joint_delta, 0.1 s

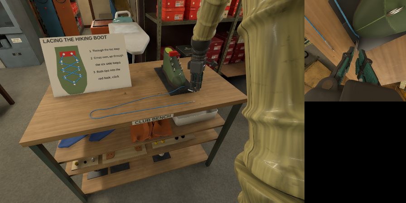R joints 150 4 -26 106 6 -48 -66, 651 -483 50, -8 -6 -99, 61 -79 0, 16. Torso joints 412. Camera 130 -31 471, 72 -28 -63, -36 -93 0

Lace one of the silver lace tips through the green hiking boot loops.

R500509508504484513473499
